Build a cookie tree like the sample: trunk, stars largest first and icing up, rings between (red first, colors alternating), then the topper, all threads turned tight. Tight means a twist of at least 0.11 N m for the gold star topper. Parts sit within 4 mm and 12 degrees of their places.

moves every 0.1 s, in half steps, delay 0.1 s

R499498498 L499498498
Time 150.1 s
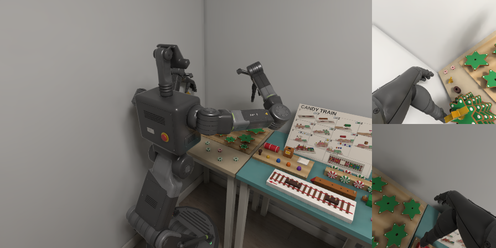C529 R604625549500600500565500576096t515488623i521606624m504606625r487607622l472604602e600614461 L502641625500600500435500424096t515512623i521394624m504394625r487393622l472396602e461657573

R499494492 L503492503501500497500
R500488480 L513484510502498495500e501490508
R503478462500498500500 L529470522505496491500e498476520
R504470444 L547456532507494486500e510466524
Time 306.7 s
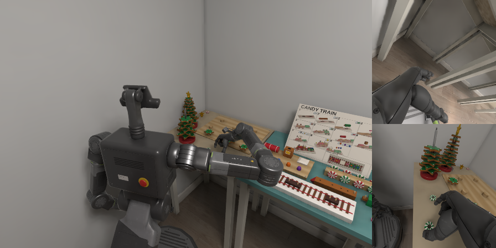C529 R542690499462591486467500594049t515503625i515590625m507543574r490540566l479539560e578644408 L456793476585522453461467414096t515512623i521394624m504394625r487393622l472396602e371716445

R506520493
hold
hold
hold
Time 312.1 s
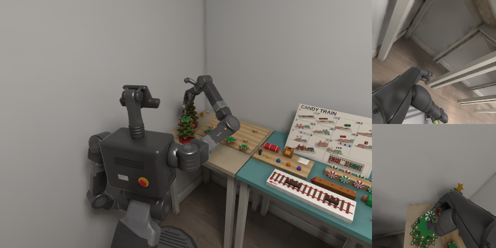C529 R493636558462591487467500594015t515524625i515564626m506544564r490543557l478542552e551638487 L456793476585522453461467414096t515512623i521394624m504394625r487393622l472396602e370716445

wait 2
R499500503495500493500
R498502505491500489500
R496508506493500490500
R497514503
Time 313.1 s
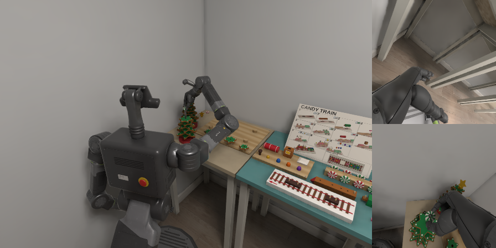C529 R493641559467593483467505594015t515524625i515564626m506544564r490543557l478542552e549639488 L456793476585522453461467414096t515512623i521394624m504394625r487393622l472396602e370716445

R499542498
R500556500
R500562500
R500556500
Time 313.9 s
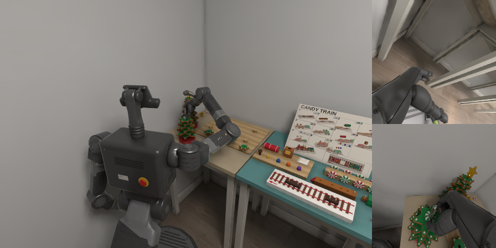C529 R493657559467593483467505594015t515524625i515564626m506544565r490543557l478542552e552649485 L456793476585522453461467414096t515512623i521394624m504394625r487393622l472396602e370716445

Rt500508498i501492498r500500501l500499501
Rt500507498i501493498
hold
Rt500504499i500497499
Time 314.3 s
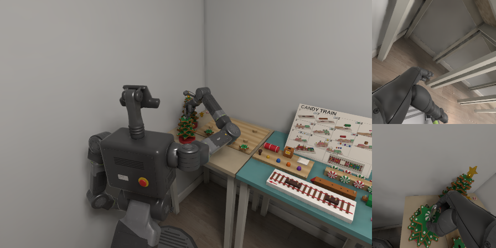C529 R493657559467593483467505594015t515524624i515563625m506544565r490542558l478541553e552649485 L456793476585522453461467414096t515512623i521394624m504394625r487393622l472396602e370716445

R499502498t500500501i500500501r500500499l500501499
Rt500499500i500501500
R500500500t500498500i500502500
R500494500t500498500i500502500
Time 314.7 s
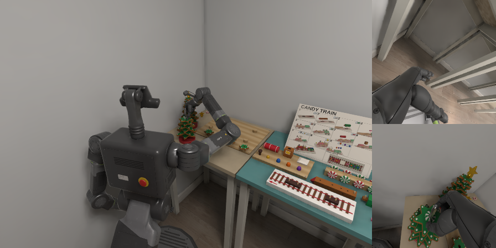C529 R493657559467593483467505594017t515523625i515565626m506544565r490542557l478542552e552649485 L456793476585522453461467414096t515512623i521394624m504394625r487393622l472396602e370716445

R500480500t500497500i500503500
R506468498t500493500i500511500m500499503r500498502l500500501
R515466495t500489500i500515500m500498504r500499504l501497503
R539478490500502500500t500485500i500518500m500499507l501498503
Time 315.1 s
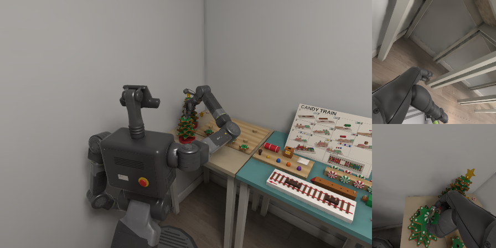C529 R494654559467593483467506594025t515517625i515572626m506544566r490541558l478542553e551647486 L456793476586522453461467414096t515512623i521394624m504394625r487393622l472396602e370716445

R570492481t500483500i500517500m500500506r500500503l500499502
R594512475500504500500t500482500i500517500m500501505l500500502e549508448
R605528470501506502500t500485499i500515499r500500502
R605540470503508501500t500493499r500500502
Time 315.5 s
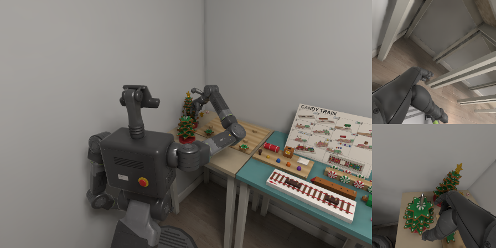C529 R508653555467593484469505595059t515496625i515595626m506543573r490541562l478540556e557647480 L456793476585522453461467414096t515512623i521394624m504394625r487393622l472396602e370716445

R605548470503510501500r500500502l500500502
R602552473500512500500r500500502
R602554473501514502500r500500502
R602556473501514502500l501500501
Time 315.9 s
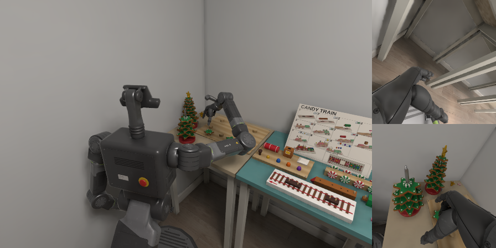C529 R528663549465593487476504597066t515492624i515601625m506544574r490541564l478539558e566653467 L456793476585522453461467414096t515512623i521394624m504394625r487393622l472396602e371716445

R601554472503514501500r500499501l501500501
R601554472503516501500
R602554473503518503500l500500501e523510433
R596556476502518504500
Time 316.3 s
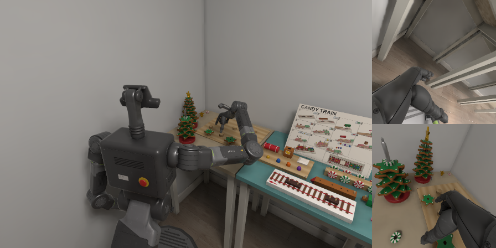C529 R548674544462592493486502599066t515492624i515601625m506544574r490540566l479539559e572657453 L456793476585522453461467414096t515512623i521394624m504394625r487393622l472396602e370716445

R590556476502518504500
R571550482502514504500
R545540489
R520526496500504500500
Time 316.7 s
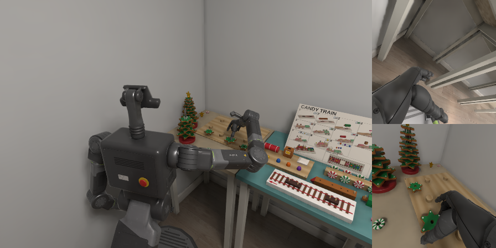C529 R565684540459591498496500600066t515492624i515601625m506544574r490540566l479539560e575659443 L456793476585522453461467414096t515512623i521394624m504394625r487393622l472396602e370716445

R504512500
hold
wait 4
R496498502
hold
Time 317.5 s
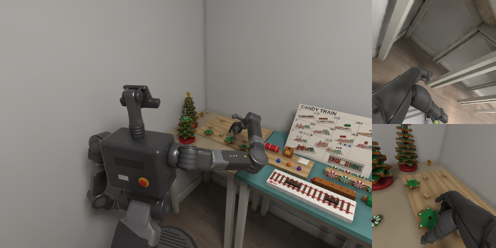C529 R566687539459591499498500600066t515492624i515601625m506544574r490540566l479539560e575660442 L456793476585522453461467414096t515512623i521394624m504394625r487393622l472396602e370716445

hold
hold
R498510501t500507500i500492500
R496520502t500512500i500487500
R496532502t500512500i500487500
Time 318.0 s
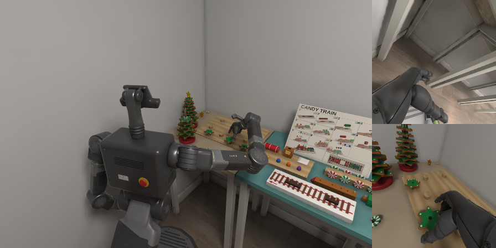C529 R566688539459591499498500600059t515496624i515596625m506544574r490540566l479539560e575661442 L456793476585522453461467414096t515512623i521394624m504394625r487393622l472396602e370716445

R499532503t500512500i500488500
R499526503t500513500i500487500
R498516501t500513500i500488500
Rt500510500i500495500
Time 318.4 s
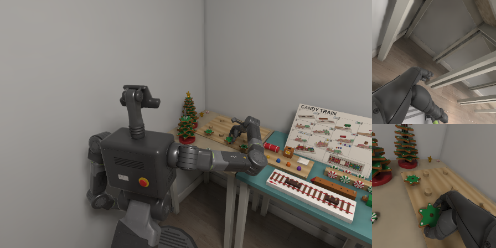C529 R566694540459591499498500600035t515512624i515579625m506544574r490540566l479539560e574663441 L456793476585522453461467414096t515512623i521394624m504394625r487393622l472396602e370716445

R498500501t500501500i500497500
R498486501t500509499i501488499m500500498r500501498l500500498
R498472501t501517497i502480496m500500497r500500497
R493450503500498500500t501521497i502479496m500500497r500500497l501500497
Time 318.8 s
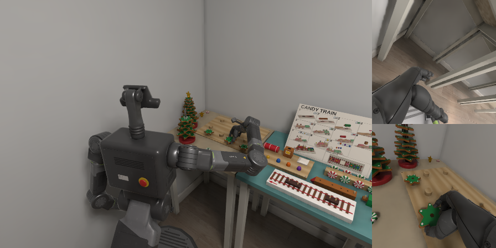C529 R566693540459591499498500600032t515513624i515577625m506544573r490540565l478539559e574663441 L456793476585522453461467414096t515512623i521394624m504394625r487393622l472396602e370716445

R481436506t502523496i502477495m500500497r500500497
R457422512500494500500m500500497r500500497l501501498
R440416517500492500500m500500497r500500497l501501498
R426412521500490500500m500500497r500500497l500500498
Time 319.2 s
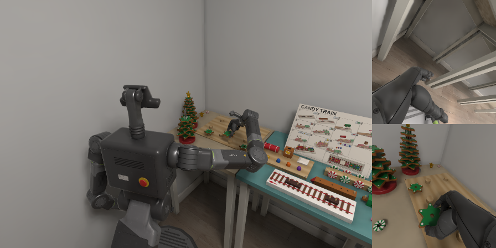C529 R561681541459591498495500600031t515514624i515576625m506544569r490540561l479540556e574660444 L456793476585522453461467414096t515512623i521394624m504394625r487393622l472396602e370716445

R422414521500490500500m500500497l500500498e493472544
R417416521500488500500m500500497r500501497l500500498e490470548
R416418521501488502500e486470554
R414420524501486502500t501523496m500501497l500501498
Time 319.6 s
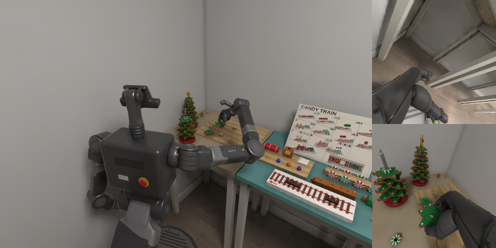C529 R546664545460591495488500599031t515514624i515576625m506544565r491541558l479540553e573655452 L456793476585522453461467414096t515512623i521394624m504394625r487393622l472396602e370716445

R413424525498486501500
R411424526500488500500r499501499
R411426526500490500500
R406430525500492500500
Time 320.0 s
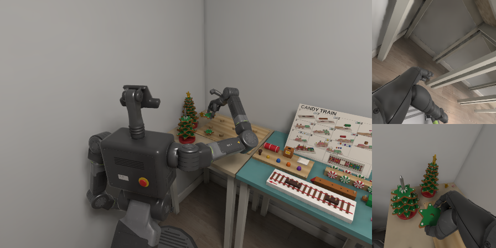C529 R527648550460591491479500598032t515514624i515576625m506545563r490542556l478541551e567647468 L456793476585522453461467414096t515512623i521394624m504394625r487393622l472396602e370716445

R405434526500494500500r500502499l500501499
R399444524500494500500
R397454525500492500500
R397472523500490500500e452472551
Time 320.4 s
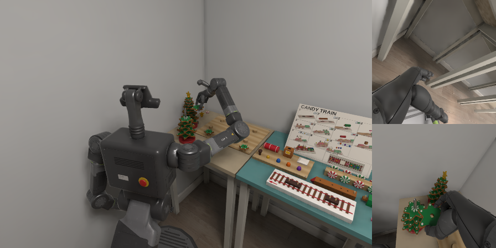C529 R511638554460591489475500597032t515514624i515576625m506545563r490543556l478542551e560642477 L456793476585522453461467414096t515512623i521394624m504394625r487393622l472396602e370716445

R402488521502488499500
R428504514502490499500
R457514508
R484510503501498502500
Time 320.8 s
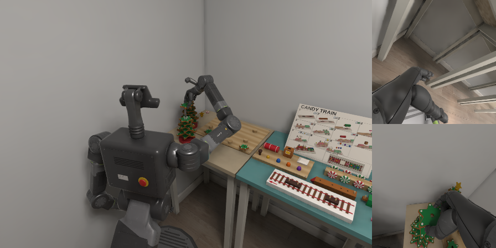C529 R493637558462591487468500595032t515514624i515576625m506545563r490543556l478542551e551639487 L456793476586522453461467414096t515512623i521394624m504394625r487393622l472396602e371716445

R496504500501498502500
hold
hold
R500498500
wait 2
R502498499
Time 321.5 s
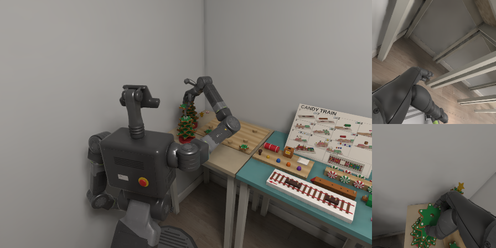C529 R493637558461591487467500594032t515514624i515576625m506545563r490543556l478542551e551639487 L456793476585522453461467414096t515512623i521394624m504394625r487393622l472396602e371716445

hold
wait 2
R497500499499500498500
hold
R496508500499500498500
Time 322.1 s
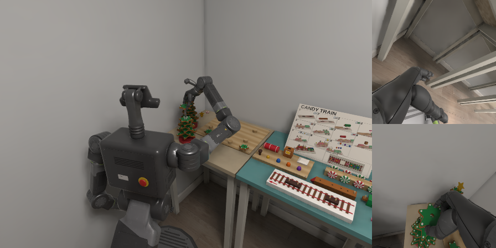C529 R493638558462591486467500594032t515514624i515576625m506545563r490543556l478542551e551639487 L456793476585522453461467414096t515512623i521394624m504394625r487393622l472396602e371716445

R498516501
R500524500
R500526500
R499532498
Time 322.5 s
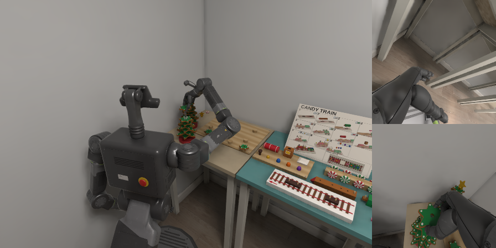C529 R493641558462592486467500594032t515514624i515576625m506545563r490543556l478542551e551641486 L456793476585522453461467414096t515512623i521394624m504394625r487393622l472396602e371716445

R499538498
R500550500
R500558500
R500550500
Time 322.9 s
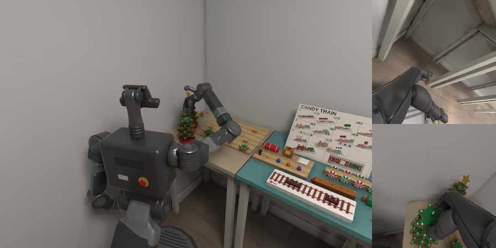C529 R493649558462592486467500594031t515514624i515576625m506545563r490543556l478542551e552646485 L456793476585522453461467414096t515512623i521394624m504394625r487393622l472396602e371716445

R500530500
R499514498
Rt500522496
hold
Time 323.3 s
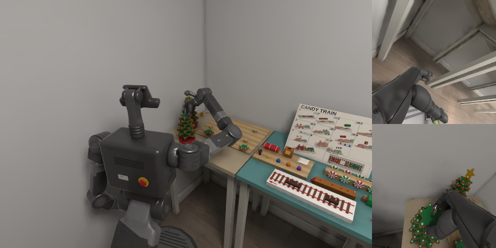C529 R493655558462592486467500594031t515514624i515576625m506545563r490543556l478542551e553650483 L456793476585522453461467414096t515512623i521394624m504394625r487393622l472396602e371716445

hold
Rt500511499i501488499
R502500499t501500500i500499500
Rt500499500i500501500
R500496500t500498500i500501500
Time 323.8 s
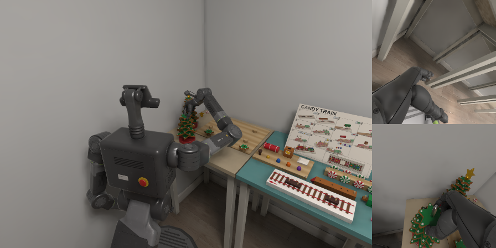C529 R493655558462592486467500594033t514514624i514578626m506545563r490543556l478542551e553650483 L456793476585522453461467414096t515512623i521394624m504394625r487393622l472396602e371716445

R500486500t500498500i500501500
R500470500t500497500i500502500
R504458500t500497500i500505500m500499504r500498504l500498503
R513456501t500498500m500498507l500499503
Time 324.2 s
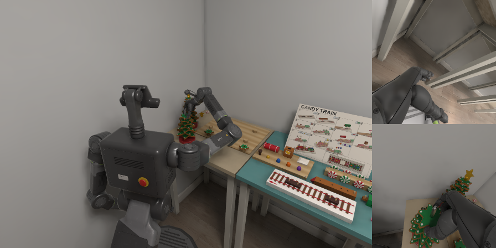C529 R493653558462592486467501594036t515511624i514580626m506545563r490543556l478542551e553649484 L456793476585522453461467414096t515512623i521394624m504394625r487393622l472396602e371716445

R540472502t501500500i500502500m500499509r500498507l501498506
R568492506i501500500r500500504l501499503e521490482
R595508509t500501500m500501504r500500504e527496473
R609516510r500500502l500500502
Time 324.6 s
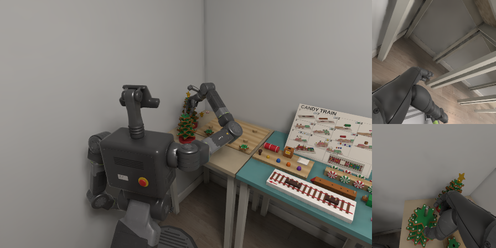C529 R500648559462592486467501594039t515510624i515584626m506543572r490541562l479540556e554646483 L456793476586522453461467414096t515512623i521394624m504394625r487393622l472396602e371716445

R615518509m500500502r500500502
R612520508r500500502
R613516510l500500502
R611516509r500499501
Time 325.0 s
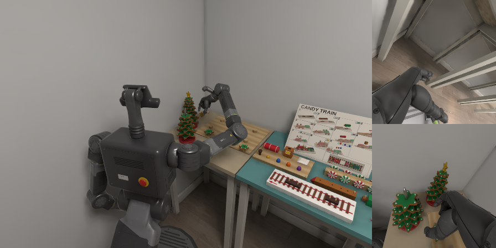C529 R522651561462591486467500594038t515510624i515584626m506543574r490541565l478540558e559646478 L456793476585522453461467414096t515512623i521394624m504394625r487393622l472396602e371716445

R609516510r500499501
R595516509
R572510506l501499500
R547506503
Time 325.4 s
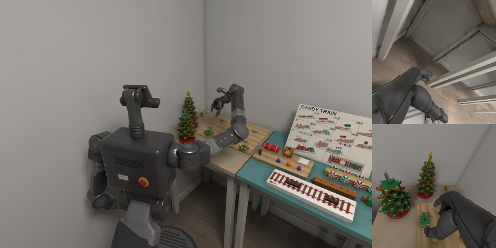C529 R543655562462591486467500594038t515510624i515584626m506543574r490540566l478540559e560643478 L456793476585522453461467414096t515512623i521394624m504394625r487393622l472396602e371716445

R520502502
hold
hold
R497496499
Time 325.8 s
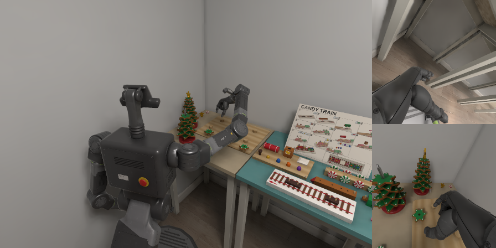C529 R549656563462591486467500594038t515510624i515584626m506543574r490540566l479539559e559642479 L456793476585522453461467414096t515512623i521394624m504394625r487393622l472396602e371715445

hold
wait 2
R496498500
hold
hold
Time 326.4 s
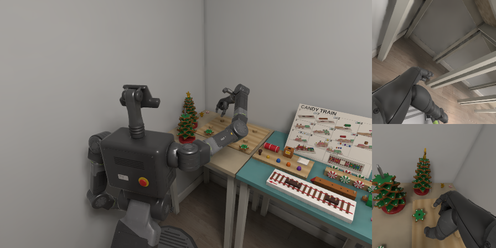C529 R549656563462592486467500594038t515510624i515584626m506543574r490540566l479539559e559642479 L456793476585522453461467414096t515512623i521394624m504394625r487393622l472396602e371715445

hold
B501500501
B508497507
R498498501 B521493518
B535488531
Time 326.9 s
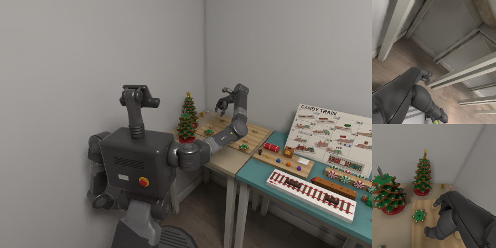C529 R548655565463592486466500594038t515510624i515584626m506543574r490540566l479539559e559642480 L456793477586522454462467413096t515512623i521394624m504394625r487393622l472396602e371716445

B548485542
B555483548
B558483550
B556483549
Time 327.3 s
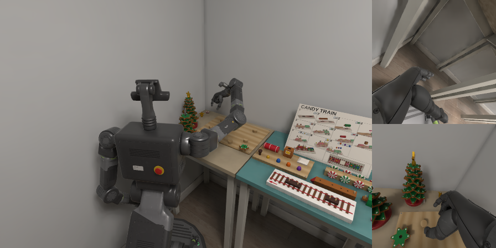C529 R544656595464591481455501589038t515510624i515584626m506543574r490540566l479539559e564641509 L463793497591522465473467409096t515512623i521394624m504394625r487393622l472396602e381716453

B548486543
B537489534
R495492493502500499500 B523493521
hold
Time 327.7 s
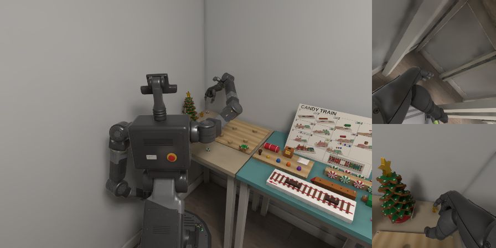C529 R535656623467591477444501583038t515510624i515584626m506543574r490540566l479539559e565642541 L466793515594522476484467407096t515512623i521394624m504394625r487393622l472396602e391715463

hold
hold
hold
hold
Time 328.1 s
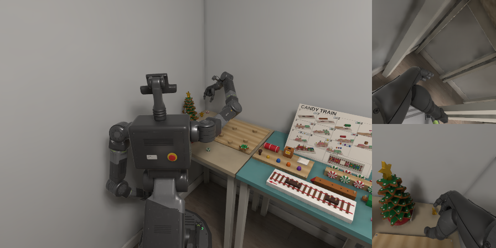C529 R534655622467592478444500583038t515510624i515584626m506543574r490540566l479539559e566642544 L466793515595522476484467407096t515512623i521394624m504394625r487393622l472396602e392715464

hold
hold
hold
R499500503500504500500t500498500i499501500
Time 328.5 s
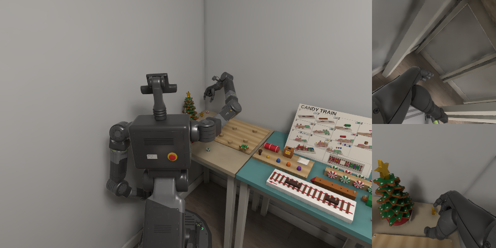C529 R535656623467592477444500583038t515510624i515584626m506543574r490540566l479539559e565642544 L466793516595522476485467407096t515512623i521394624m504394625r487393622l472396602e392716464

R500508509500510500500t500493500i499507500
R500520520500520500500i500507500
R501526528500528500500
R504532533500534500500
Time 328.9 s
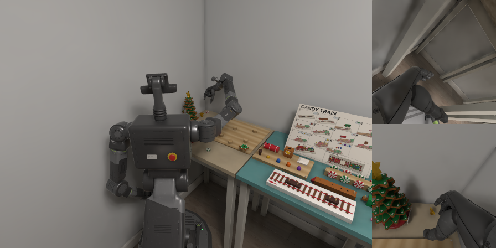C529 R535658626465592480452500588047t515504624i515590626m506543574r490540566l479539559e566643544 L466793516595522476485467407096t515512623i521394624m504394625r487393622l472396602e392715464

R503532536500538500500
R503536538500540500500
R501534539502540499500
R501536539502540499500
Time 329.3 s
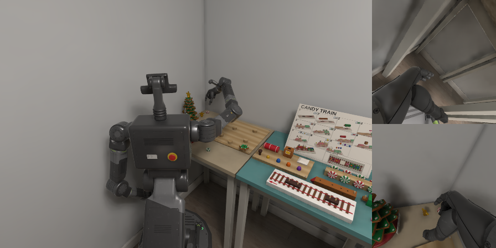C529 R535665634461591490475500597049t515503624i515590626m506543574r490540566l479539559e567647543 L466793516595522476485467407096t515512623i521394624m504394625r487393622l472396602e392715464

R500536541502538499500
R501538543500538500500
R501540543500540500500
R502540545500540500500
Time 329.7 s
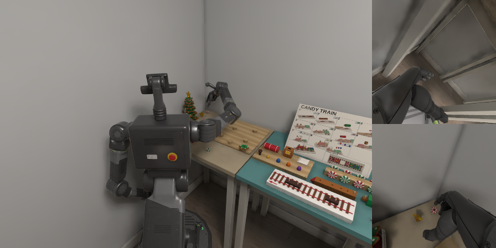C529 R536673642460591500501500600049t515503624i515590626m506543574r490540566l479539559e565651543 L466793516595522476485467407096t515512623i521394624m504394625r487393622l472396602e392715464

R501544548502540499500
R502544549502540499500
R502546549500540500500
R501546548500536500500
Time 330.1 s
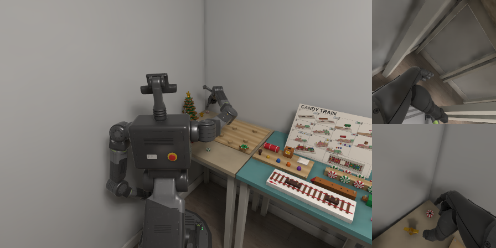C529 R537683653461591512531501595049t515503624i515590626m506543574r490540566l479539559e558653547 L466793516595522476485467407096t515512623i521394624m504394625r487393622l472396602e392715464

R501544543502532499500
R500540530502524499500
R501532517502516499500
R501518506
